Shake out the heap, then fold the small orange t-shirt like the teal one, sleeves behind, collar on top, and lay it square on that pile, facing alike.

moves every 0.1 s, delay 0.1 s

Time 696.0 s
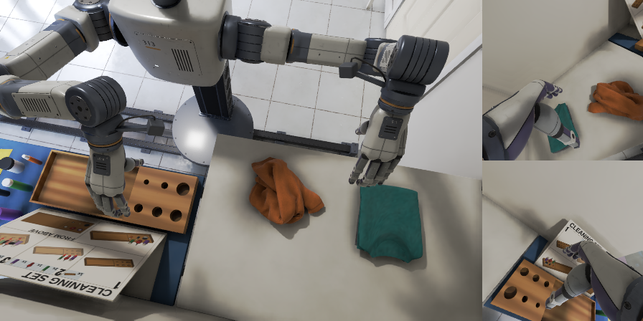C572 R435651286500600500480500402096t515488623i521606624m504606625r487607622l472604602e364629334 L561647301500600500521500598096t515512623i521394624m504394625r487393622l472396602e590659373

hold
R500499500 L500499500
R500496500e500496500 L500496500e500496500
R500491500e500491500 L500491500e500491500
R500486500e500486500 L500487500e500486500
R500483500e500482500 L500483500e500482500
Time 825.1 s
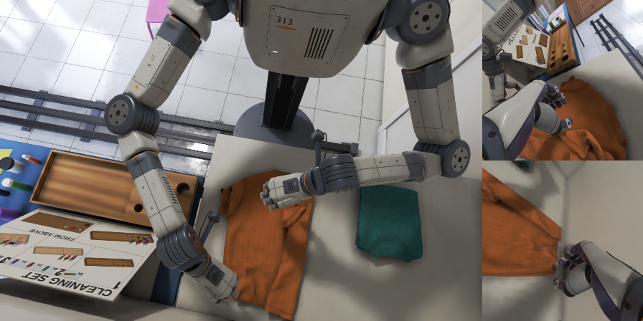C572 R481699232486597480583500445031t515524624i521569626m504570625r488570621l472571609e433650327 L519692291500600500600500510030t515476625i521431625m504430625r488430622l472428609e617671305

R501506494499499500500 L461509508500502500500
R501505494 L461510508500502500500
R501504496499498500500 L462510508500502501500
R501503497 L465509507
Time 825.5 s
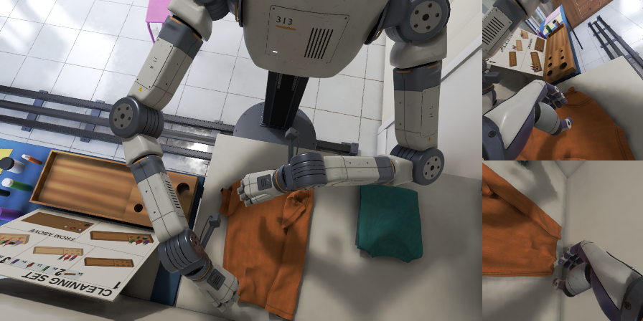C572 R482701229487597478584500446031t515524624i521569626m504570625r488570621l472571609e435651325 L503696294501600501600499507030t515476625i521431625m504430625r488430622l472428609e602674303

R500502499 L471509506
R500502499500499501500 L478506505500501500500
L488504503
R500500500
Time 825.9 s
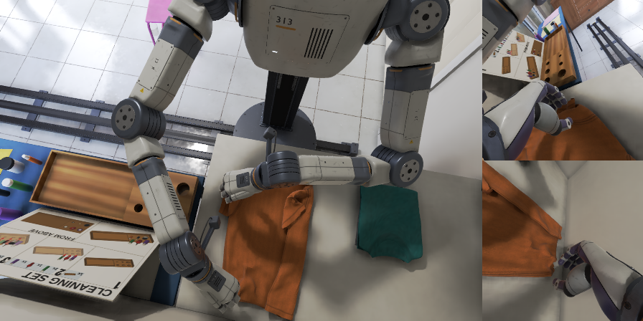C572 R482702229486597478585500447031t515524624i521569626m504570625r488570621l472571609e436651325 L493699297501600501600499505030t515476625i521431625m504430625r488430622l472428609e594675303

hold
hold
hold
R500502499501499499500 L496504499499502500500t500505500i500495500m500495500r500495500l500495500
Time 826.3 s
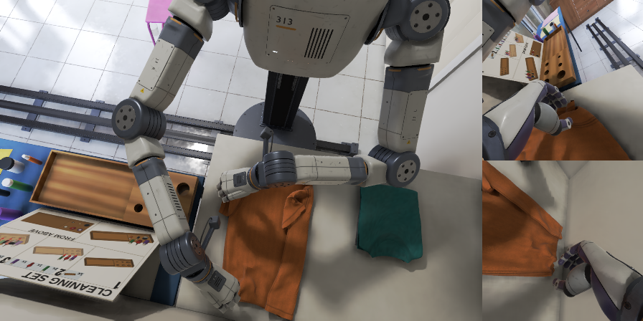C572 R482702229486597478585500447031t515524624i521569626m504570625r488570621l472571609e436651325 L492699297500600501600499505030t515476625i521431625m504430625r488430622l472428609e594675303

R501505499501498499500 L491508498499505501500
R501509498502496498500 L486513498500508501500
R501513498503495498500 L485517497500509500500
R501517498503495498500 L486522498499509500500
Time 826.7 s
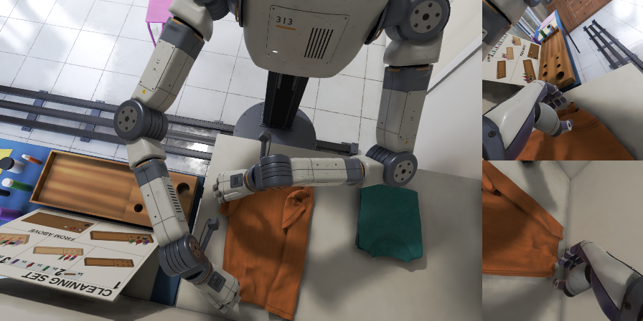C572 R482704228489597479587500451031t515524624i521569626m504570625r488570621l472571609e439652324 L489703296500600500600500498039t515480625i521426625m504426625r488426622l472423609e590675303

R501520499502495499500 L489524499499508500500
R501522499502496499500 L493524500500506501500
R501522499502497499500 L496522501500504501500
R501520499501498500500 L498519500500502500500
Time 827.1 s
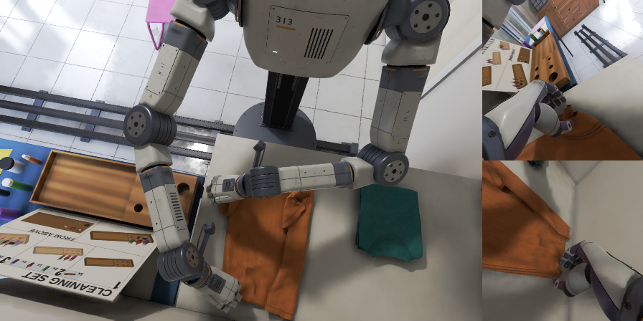C572 R483712228492598482590499456031t515524624i521569626m504570625r488570621l472571609e444655322 L484712296500600500599500488040t515480625i521426625m504426625r488425622l472423609e588677305

R501517500500498500500 L499514500500501500500
R500510501500499500500 L499507500
hold
hold
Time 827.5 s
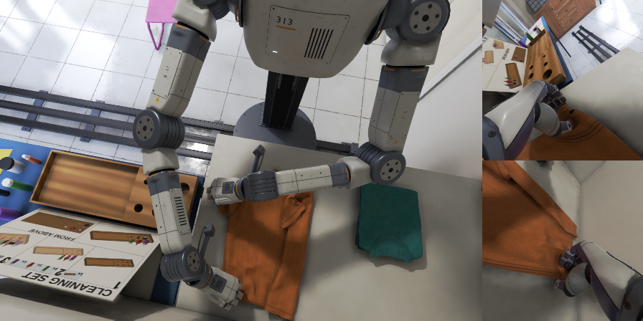C572 R483718228493598483591499458031t515524624i521569626m504570625r488570621l472571609e446657322 L484717296499600500599501487040t515480625i521426625m504426625r488425622l472423609e587678306

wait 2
R499501499 L500501500
R499502499 L500503500
R500503499 L500504500
R500504500 L500503500
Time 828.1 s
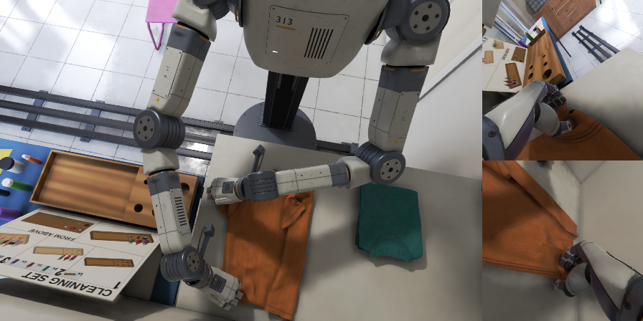C572 R483718228492598483591499458031t515524624i521569626m504570625r488570621l472571609e447657322 L484717296499600500599501487040t515480625i521426625m504426625r488425622l472423609e587678306

R500504500 L500503500
Ri500501500 L500503499
L500504499
L500504499
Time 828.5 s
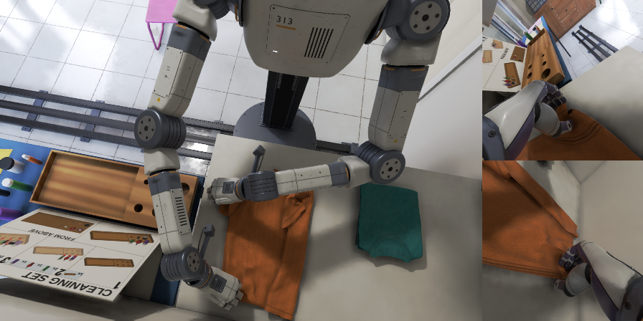C572 R483718228493598482591499458030t515524624i521568625m504570625r488570621l472571609e447657322 L484718296499600500599501487040t515480625i521426625m504426625r488425622l472423609e587679306

R499504500 L500504500
Ri500502500 Lt500501500
hold
L500504499
hold
Ri501502501
hold
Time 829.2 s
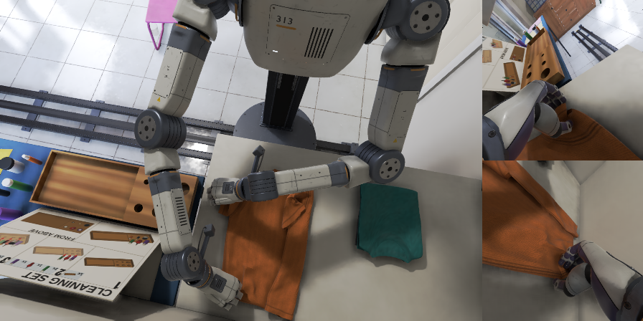C572 R483718228493598482591499458030t515524624i521569625m504570625r488570621l472571609e447657322 L484719296500600499599500487040t515481624i521426625m504426625r488425622l472423609e587679306

Rt500505500i500497501m500496500r500495500l500495500 L501503499t500495500i500505500m500505500r500506500l500506500
R500504499 L502503499
Rt500505500i500496500m500496500r500495500l501495500 L503503498m500505500r500506500l500506500
R500504499t500504500i500494500m500496500r500495500l501495500 L503504498t500496500i500505500m500505500r500506500l500505500
Rt500504500i500495500m500496500r500495500l500495500 L503504498t500496500m500505500r500506500l500505500
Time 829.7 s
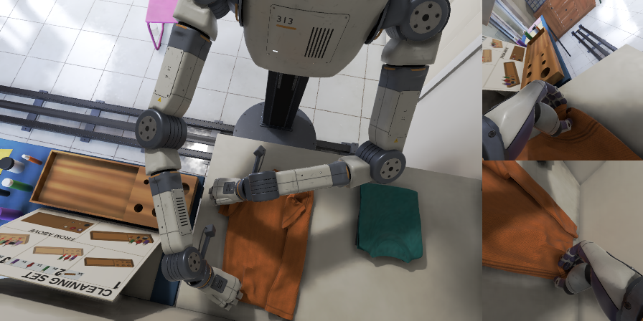C572 R484718227493598482591499458020t515529624i521565625m504565625r488564621l473565609e448657321 L485719296500600499599500487030t515476624i521431625m504431625r488433622l472430609e588679306

R499504500t500504500i500495500m500496500r500495500l500495500 L503503499t500496500i500505500m500505500r500506500l500505500
R499504500t500504500i500494500m500496500r500495500l500495500 L503503499t500496500i500505500m500505500r500506500l500505500
Rt500504500i500495500m500496500r500495500l500495500 L503504498t500496500i500505500m500505500r500506500l500505500
R500505500t500504500i500494500m500496500r500495500l500495500 L503503498t500496500i500505500m500505500r500506500l501505500
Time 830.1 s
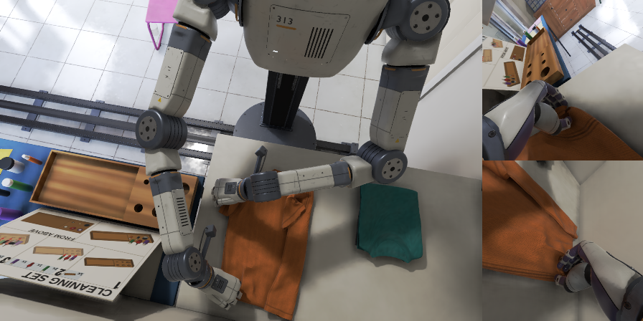C572 R484718227493598482591499458010t515534624i521558626m504560625r488557622l472559609e448657321 L486719295500600499599500487020t515472624i521437625m504438625r488440622l472437609e589679306

Rt500504500i500494500m500496500r500495500l500495500 L503503498t500496500i500505500m500505500r500506500l501505500
R500505499t500505500i500494500m500496500r500495500l500495500 L503503498t500496500i500505500m500505500r500506500l500505500
Rt499505500i501494499m500496500r500495500l500495500 L503504498t500496500i500505500m500506500r500506499l500505500
Rt499505499i501493498m500495500r500495500l500495500 Lt500496500i500506500m500506500r500506499l500505500
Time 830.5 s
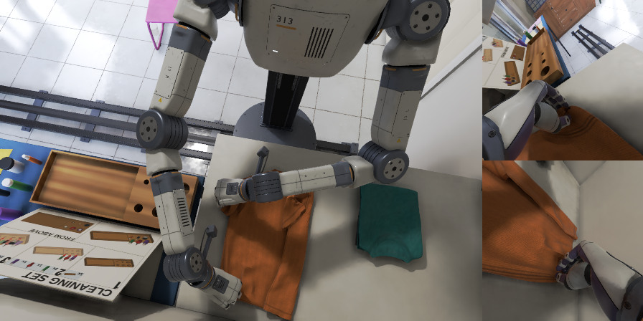C572 R485718227493598482591499458001t515537625i521553626m504555625r488551622l472553609e448657321 L487719295499600499599500487010t516468624i521443626m504444626r488448622l472443609e590679306

Rt500507499i500498499m500495500r500496500 L501503499t499496501i500506500m500506500r500506500l500505500
Rt500508499m500495500r500497500 L501503499t499495500i500507499m500506499r500504500l500505500
R499504500t500503499m500495500 Lt500494500i500507499m500507499l500505500
Rt501510497i499496499m500498499 Lt500490497m500504498
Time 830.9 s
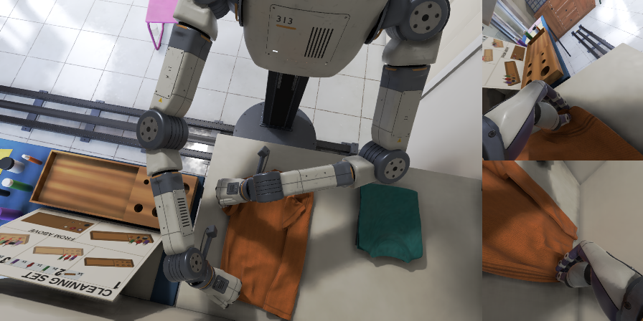C572 R484718227493598482591499458000t514538626i521552626m504551626r488547622l472549609e448657321 L487718295499600499599501487004t515467625i522447626m504448627r487453622l472449609e590679306

Rt503524490i499488495m501494496 Lt502476492i498514495m501508496
Rt505536482i498481491m501492494 Lt504463483i497520491m502512493
Rt506540479i498479490m501490494 Lt505460480i497522490m502513493
hold
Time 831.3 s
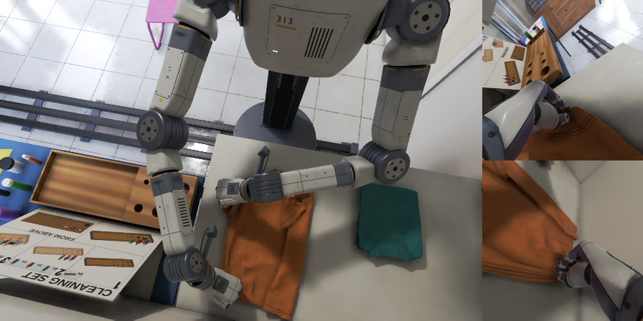C572 R484718227493598482591499458000t514543624i521547624m503552625r488547622l472549609e449657321 L487718295499600499599501487001t516465625i522450626m508448626r487453622l472451609e590679306

Rt506534481i498484492
Rt506534481
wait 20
Lm496513493
hold
hold
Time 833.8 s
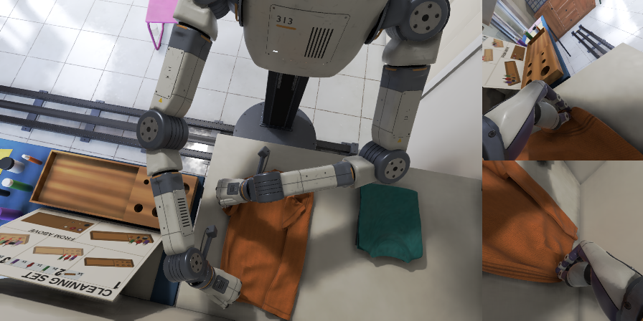C572 R484718227493598482591499458000t513544624i521548625m503552625r488547622l472549609e449657321 L487718295499600499599501487001t515465625i522450625m507448627r487453622l472451609e590679306

Lm499514493
Lt505460480
hold
hold
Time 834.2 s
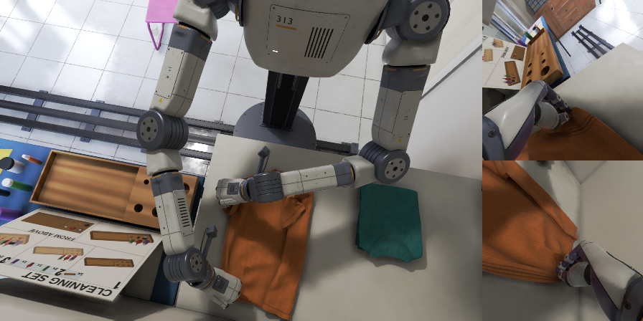C572 R484718227492598482591499458000t513544624i521548625m503552625r488547622l472549609e449657321 L487718295499600500599501487000t515465625i522450625m504449627r487453622l472451609e590679306

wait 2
R500501500 L501501498
R501498500501500501500 L502497498
R502494499501500502500 L504491498501500501500
R503490499500501503500 L505486498501500502500
R504487500500501503500 L505483499501500503500
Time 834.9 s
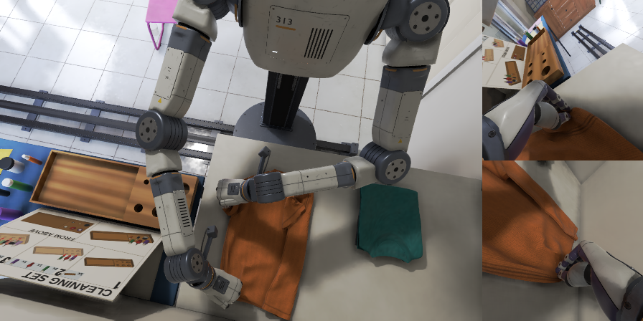C572 R485717227491598483591501458000t513544624i521548625m503552625r488547622l472549609e448656320 L488716295499600500599501487000t515465625i522450625m504449627r487453622l472451609e592678306

R503488500500501503500 L504484499
R502490499 L503487500500501502500
R502493499500500502500 L503491499
L502495499
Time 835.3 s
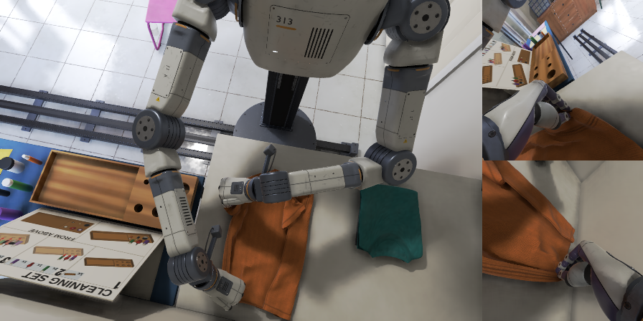C572 R486713227487598483590504457000t513544624i521548625m503552625r488547622l472549609e447654320 L490711294496600501599504486000t515465625i522450625m504449627r487453622l472451609e594677305

R501498500
hold
L499500500
hold
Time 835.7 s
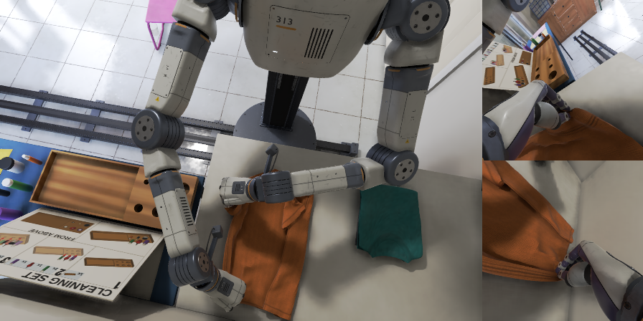C572 R486712227486598483590505457000t513544624i521548625m503552625r488547622l472549609e447653320 L490710294495600501599505486000t515465625i522450625m504449627r487453622l472451609e594677304

hold
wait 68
R502498500501500501500 L503496500501500501500
R503496500 L506493499501500503500
R506493499500501502500 L510489498501499504500
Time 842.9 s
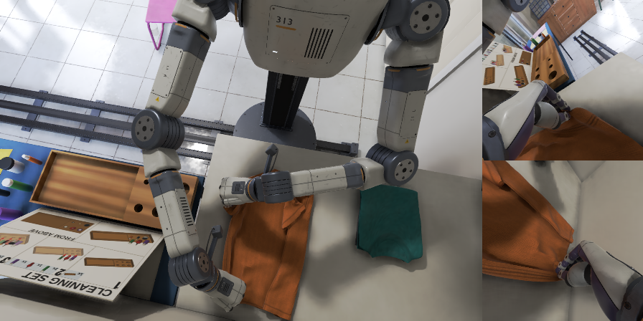C572 R486711227486598484590506457000t513544624i521548625m503552625r488547622l472549609e448653319 L491709294495600501599505486000t515464625i522450625m504449627r488453622l472451609e596677304

R507492498500501503500 L512487498501499505500
R509492498500501504500 L514485498501500506500
R509493498501501505500 L516486498501500506500
R510495498501500505500 L518489497501500506500
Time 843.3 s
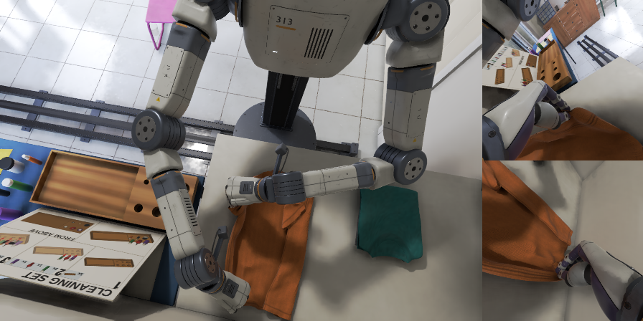C572 R489709226481597484589510456000t513544624i521548625m503552625r488547622l472549609e449651318 L495704293487599502598513486000t515464625i522450625m504449627r488453622l472451609e603677305

R511495497501500505500 L518492496501500507500
R511497498501501505500 L519496496501500507500
R512499498501501505500 L519500497501500507500
R512501498501500505500 L520502496501500507500
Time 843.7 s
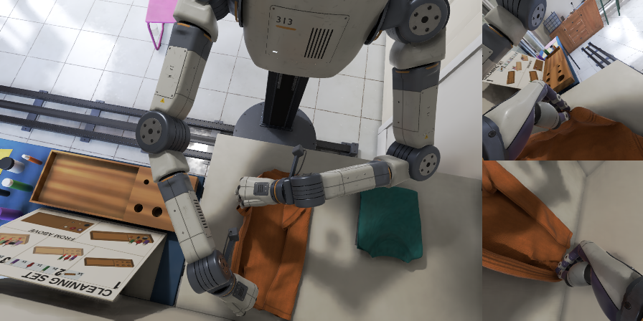C572 R493707225475596486588517455000t513544624i521548625m503552625r488547622l472549609e453648315 L502701292478598503597522487000t514464625i522450625m504449627r488453622l472451609e612677309

R514502497501500505500 L521503496501500507500m501514493
R514503497501500506500 L522504495501500508500
R514503497501500506500 L522505496501500508500
R513504497501500506500 L521506496501500507500
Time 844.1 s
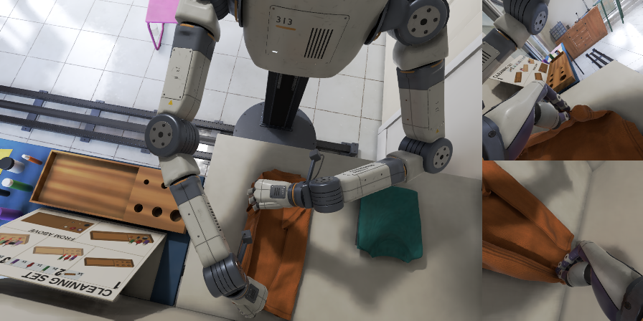C572 R498708224468594488586524455000t513544624i521548625m503552625r488547622l472549609e461647312 L510702290468595504594532487000t515464625i522450625m507449627r488453622l472451609e622678315

R513504497501501505500 L520507496501500507500m498514492
R512505497501501505500 L519508496501500507500
R512505498501500505500 L518509496501500506500
R512507498501500504500 L517511497501500505500i496522489
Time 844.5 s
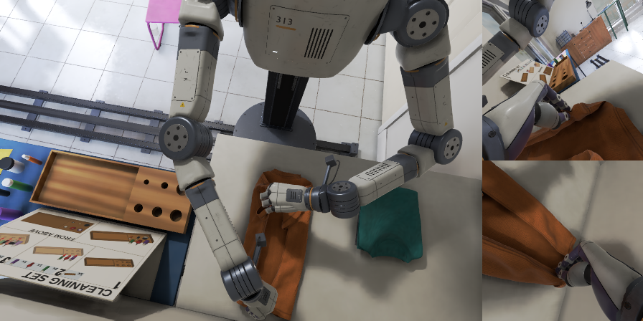C572 R502710223461592490584531455000t513544624i521548625m503552625r488547622l472549609e469646310 L518704289459591505590541488000t514464625i522450625m502451626r488453622l472451609e629679321

R511508498500500504500 L516513497501500506500t506460480
R510510498500500504500 L516514497501500505500
R509510498500500504500 L514514497501500505500
R508508498500500503500 L511512498t505460480
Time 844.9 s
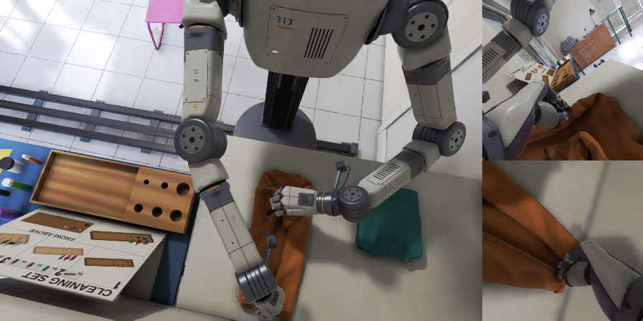C572 R507713223456589490582536455000t513544624i521548625m503552625r488547622l472549609e478645309 L524709288453588507587548488000t515463625i522450626m502452626r488453622l472451609e633681326

R505506499500500502500 L508509498501500502500
L504504499500500501500
L501502500t505460479
hold
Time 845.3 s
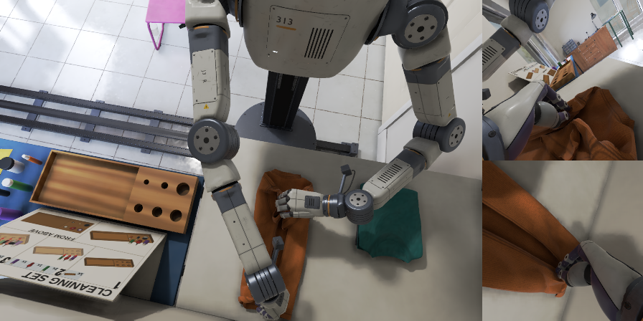C572 R508715222454588490581538455000t513544624i521548625m503552625r488547622l472549609e482645309 L526712287450586507586550489000t515463625i522450626m502452626r488453622l472451609e634682328

hold
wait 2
Rt507533482 Lt505460480i496522489
Rt505521489i500494497m501496497r499506501l499505501 Lt504472487i498512494m502505496r500496500l499495501
Rt503498498i500509500m501508499r499513501l499512501 Lt501496497i499495499m502490499r499486501l499488501
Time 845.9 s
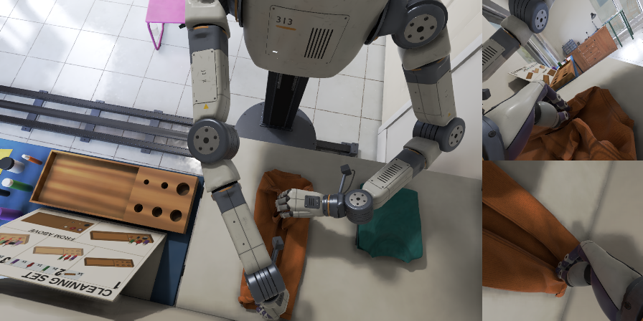C572 R508715222454588490581537455000t513544624i521549625m503553625r487548622l472550609e482645309 L526712287450587507586550489000t515462625i523449626m502451626r488453621l472450609e634682328

Rt502480501i501518500m501517500r499521500l499519501 Lt500513499i499487499m501482499r498477502l499480501
Rt501476502i500519500m501517500r500517499l501519499 Lt500516500i498482500m501484500r500484500l501480500
Rt501480502i500515501r501510499l502512499 Lt500518500i498481499m502484499r501492499l501488499
Rt500492500m500504500r501505500 Lt500508500i499490500m501492500r501495499l501495499
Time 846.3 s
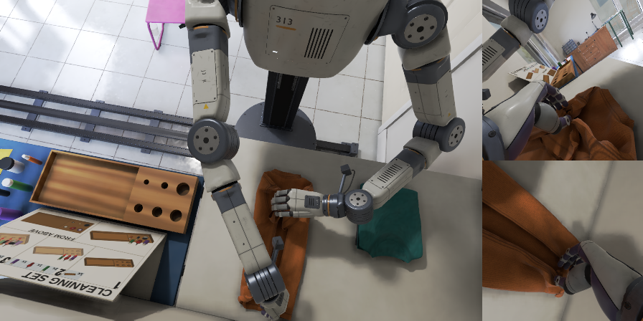C572 R508715222454588490581537455030t515524625i521568625m504570625r487568622l472571609e482645309 L526712287450587507586550489029t515476624i521431625m503433625r487433622l472428610e634682328

Rt500499500 Lt500501500i500498500m501497500
Rr500502500l500501500
hold
Li500501500
hold
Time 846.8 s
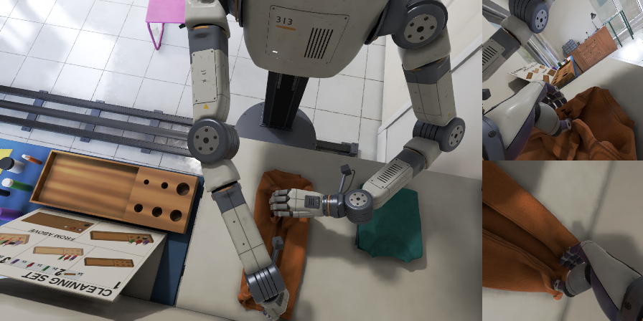C572 R508715222454588490581537455032t515523625i521570626m504571625r487571622l473573609e482645309 L526712287450587507586550489032t515477624i521430625m504429625r487429622l472427609e634682328

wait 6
R501497500500500499500 L501497499500500499500
R502493500499500498500 L503493499500500498500
R502490500498500497500 L504490498
R502491501498500497500 L504490499499500498500
R503491502498500497500e484496499 L504490499499500497500
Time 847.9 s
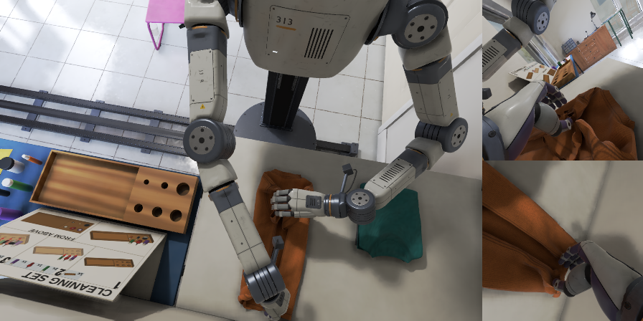C572 R509712222456589489582534455032t515523625i521570626m504571625r487571622l473573609e477645309 L527709287452587507587548489032t515477624i521430625m504429625r487429622l472427609e635680327

R502492502499500497500e487494498 L504491499
R501494501 L503494499500500498500
hold
hold
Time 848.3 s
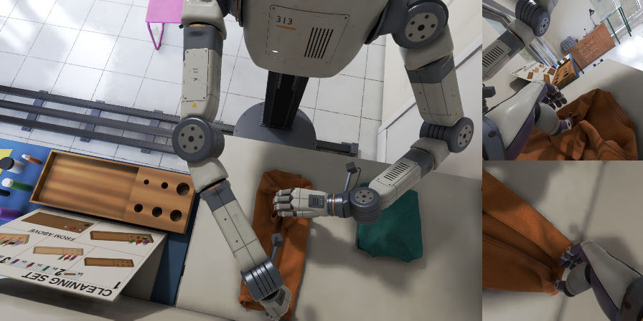C572 R510709223459590487583531455032t515523625i521570626m504571625r487571622l473573609e473644309 L529706286455589506588546488032t515477624i521430625m504429625r487429622l472427609e636678326

hold
hold
R500498500 L499498500
R500492500e499492500 L499492500e500491498
R500483499e499484500 L500484500e500482498
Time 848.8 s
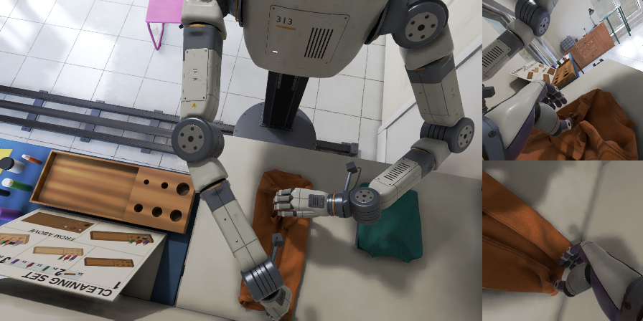C572 R510708223459590488583531455032t515523625i521570626m504571625r487571622l473573609e473643309 L528705286455589506588545488032t515477624i521430625m504429625r487429622l472427609e636677325

R500475500e499477500 L501476500e501476499
R500472501e498476500 L500472501e500476499
R500473500e498475500 L500473500e500476499
R499477500e499477500 L500477499e500477499
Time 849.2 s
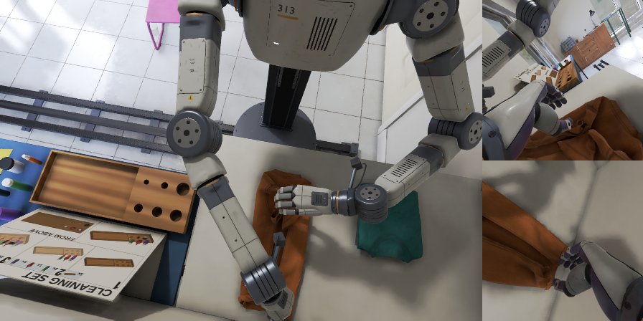C572 R510698223459590487583531454032t515523625i521570626m504571625r487571622l473573609e473634309 L529695286455589506588545488032t515477624i521430625m504429625r487429622l472427609e637668325

R500480500e500478500 L500479500e499478500
R500480500e500479500 L500479500e499478500
R500479500e500478500 L500479500e499479500
R500482500e501480500 L500482500e499480501
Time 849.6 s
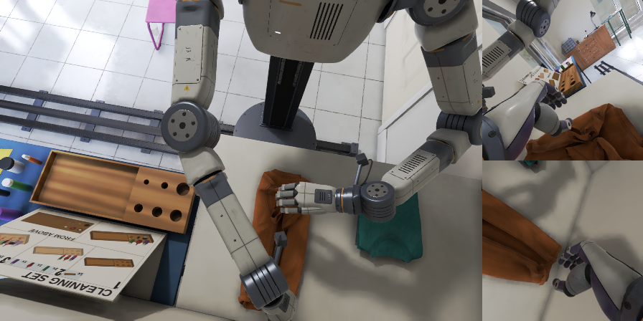C572 R510690223459590488583531455032t515523625i521570626m504571625r487571622l473573609e473625309 L529687286455589506588545488032t515477624i521430625m504429625r487429622l472427609e637659325

R500489500e502485501 L500489500e499484502
hold
hold
hold
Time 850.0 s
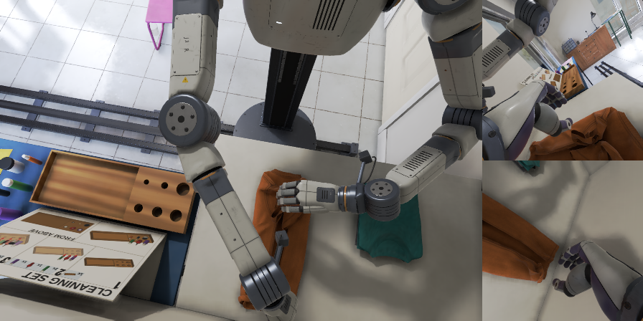C572 R510687223459590488583531454032t515523625i521570626m504571625r487571622l473573609e473621309 L529684286455589506588545488032t515477624i521430625m504429625r487429622l472427609e636655325

hold
hold
R496499508500503498500t500499500i500501500r500501500l500501500 L506499503500497499500t500501500i500499500m500499500r500499500l500499500
R492499516500506497500 L512500505500493497500
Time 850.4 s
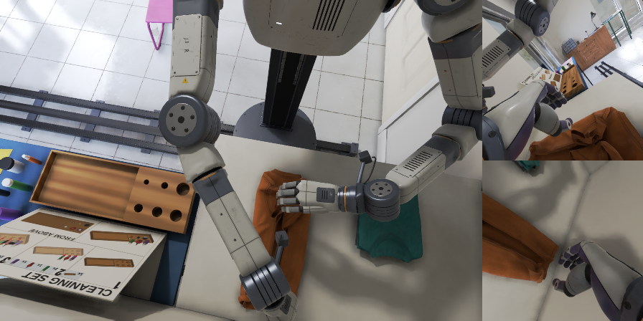C572 R510687223460591488583531454033t515523625i521571626m504571625r487571622l473573609e472622309 L529684287455589506589545489032t515477624i521429625m504429625r487429622l472427609e637655326

R487499527500509495500 L520501508500488495500
R486499536500511493500 L524501510500484494500
R484499543501513492500 L528502511500482493500
R485499546501514491500 L528502512500481493500
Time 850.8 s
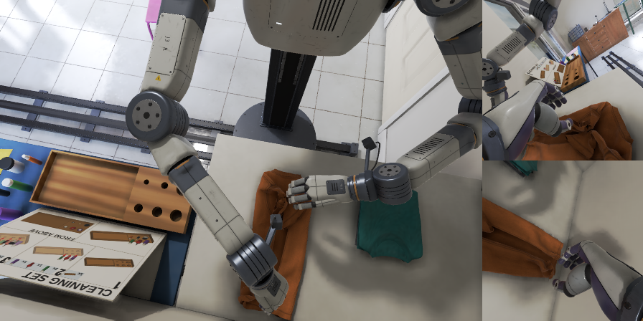C572 R504687236466594493578524442034t515522624i521571626m504571625r487572622l473574609e451625316 L539685290462593498592538507034t515478624i521429625m504429625r487428622l472427609e648649332

R488499546500514491500 L525503512501482493500
R491500546500514491500 L522503511501483494500
R496500545500513492500e466508526 L516504510502484494500
R500500544500512492500e472508525 L511504509502484494500
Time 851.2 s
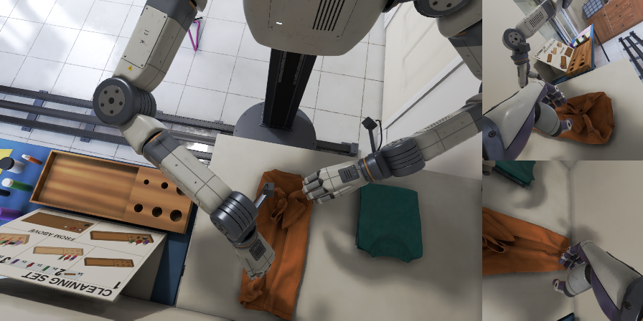C572 R501687255477597498568515428034t515522624i521571626m504571625r487572622l473574609e434629327 L548686294472596491591530529034t515478624i521429625m504429625r487428622l472427609e656644341

R505501544499512492500e477510524 L507504508503485494500
R507503545499512492500 L504505508502485494500
R508504545498512493500 L503506508502486495500
R509505544498511493500 L502507507503486495500
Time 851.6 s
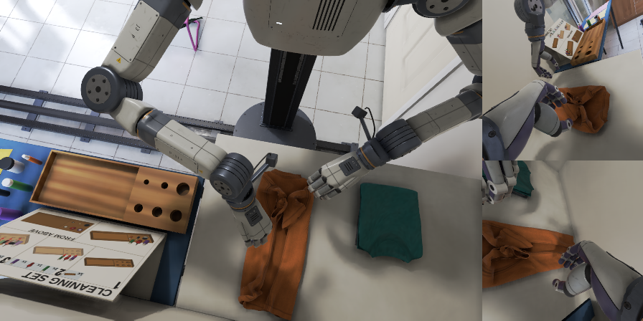C572 R504687272487599498556506418034t515522624i521571626m504571625r487572622l473574609e426634337 L550688297481598489585522548034t515478624i521429625m504429625r487428622l472427609e655650348

R510507545498511493500 L503507506503487496500
R511509545498511493500 L502507506503487496500
R511510545498511494500 L502509506503488496500
R512511545497510494500e498521525 L501509505503489496500
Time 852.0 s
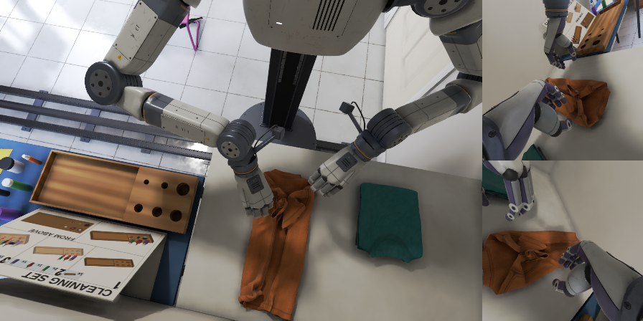C572 R508690290496600496543498410034t515522624i521571626m504571625r487572622l473574609e423643347 L551691299488599491576515563034t515478624i521429625m504429625r487428622l472427609e650657354

R512511543497509495500 L500509504502490496500
R512511540497508495500 L500509503502491497500
R510510533498506496500 L500508502502493498500
R508507524499505497500 L500506500502496498500
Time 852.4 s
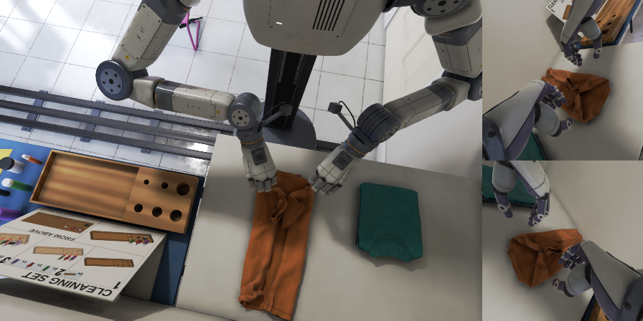C572 R513694305502600492533492406034t515522624i521571626m504571625r487572622l473574609e424651357 L552695301493599493568510573034t515478624i521429625m504429625r487428622l472427609e646662358

R505504513 L500503500501498499500
R502502505
hold
hold
